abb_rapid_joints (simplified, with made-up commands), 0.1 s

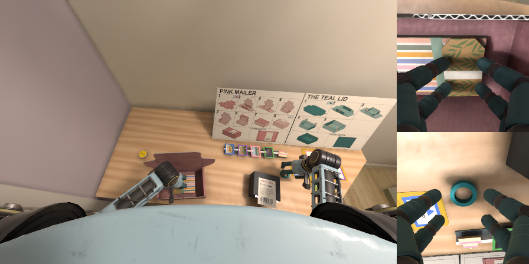R joints -17 15 26 95 22 -82 -102, 306 -455 55, 7 -2 -100, 21 98 0, 49, tips 18 -33 132, 19 32 131, -19 32 131, -19 -32 131. L joints -11 24 -44 109 7 -83 -39, 253 110 42, 3 0 -100, -5 100 0, 31, tips 19 24 130, 19 -23 130, -19 -22 131, -19 24 131. Torso joints 872. Base. Head 0 60. Camera 118 -1 775, 50 0 -87, 0 -100 0
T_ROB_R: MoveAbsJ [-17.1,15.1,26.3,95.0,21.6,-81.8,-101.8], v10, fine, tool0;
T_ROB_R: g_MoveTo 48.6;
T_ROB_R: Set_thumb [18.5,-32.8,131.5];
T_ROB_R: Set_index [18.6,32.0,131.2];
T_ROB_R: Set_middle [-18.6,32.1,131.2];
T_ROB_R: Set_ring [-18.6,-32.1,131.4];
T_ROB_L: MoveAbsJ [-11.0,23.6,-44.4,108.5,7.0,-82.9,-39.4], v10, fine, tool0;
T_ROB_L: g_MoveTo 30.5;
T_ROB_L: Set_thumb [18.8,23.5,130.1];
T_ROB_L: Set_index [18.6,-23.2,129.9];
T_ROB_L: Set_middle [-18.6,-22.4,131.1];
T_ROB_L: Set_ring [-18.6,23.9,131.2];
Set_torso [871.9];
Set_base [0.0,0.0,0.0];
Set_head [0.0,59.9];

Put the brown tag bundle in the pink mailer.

T_ROB_R: MoveAbsJ [-16.6,15.0,25.8,92.8,21.3,-79.9,-102.1], v100, fine, tool0;
T_ROB_R: g_MoveTo 42.6;
T_ROB_R: Set_thumb [18.5,-27.8,131.5];
T_ROB_R: Set_index [18.6,27.0,131.2];
T_ROB_R: Set_middle [-18.6,27.1,131.2];
T_ROB_R: Set_ring [-18.6,-27.0,131.4];
T_ROB_L: MoveAbsJ [-11.0,23.6,-44.4,108.3,7.0,-82.7,-39.4], v10, fine, tool0;
T_ROB_L: g_MoveTo 15.6;
T_ROB_L: Set_thumb [18.8,16.5,128.1];
T_ROB_L: Set_index [18.6,-11.2,126.9];
T_ROB_L: Set_middle [-18.6,-5.4,125.1];
T_ROB_L: Set_ring [-18.6,6.9,125.2];
